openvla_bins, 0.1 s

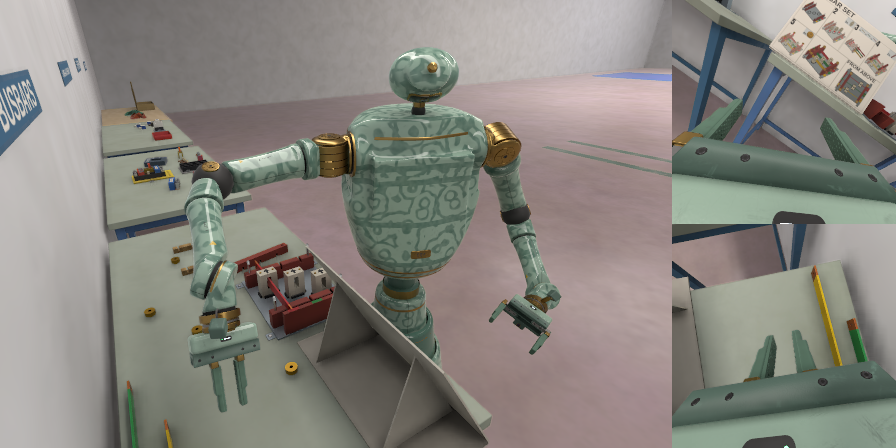R -178 303 636, 18 98 -11, -87 11 -48, 24. L 477 295 997, -71 38 -59, -68 -57 46, 110. Base. Camera 1532, -2 -90 -43

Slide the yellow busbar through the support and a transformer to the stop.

117 142 125 126 122 139 55 128 128 128 128 128 128 255 128 128 128
